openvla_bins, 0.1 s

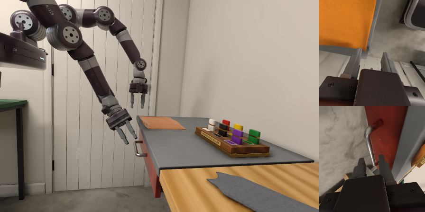R -120 137 666, 54 80 -25, 84 -52 14, 30. L -123 0 887, -8 99 12, -96 -5 -28, 46. Base. Camera 978, 7 -99 -12

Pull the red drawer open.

132 135 126 128 128 128 82 133 129 130 128 128 128 124 128 128 128
